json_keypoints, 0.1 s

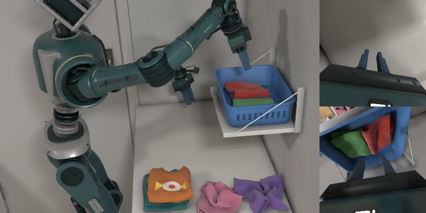R 573 -336 1257, 35 -3 -93, 34 94 10, 46. L 543 179 868, 24 -27 -93, -75 -66 0, 24. Base. Camera -25 -1564 1845, 20 85 -48, 96 -27 -8
{"right": {"points": [530.2, -332.0, 1369.2, 561.4, -366.7, 1253.9, 583.7, -304.6, 1260.2]}, "left": {"points": [514.1, 211.5, 979.8, 526.0, 164.3, 867.8, 559.2, 193.5, 867.8]}, "base": [0.0, 0.0, 0.000]}

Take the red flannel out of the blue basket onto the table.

{"right": {"points": [530.2, -334.1, 1367.1, 557.2, -367.4, 1250.2, 588.8, -310.0, 1259.9]}}
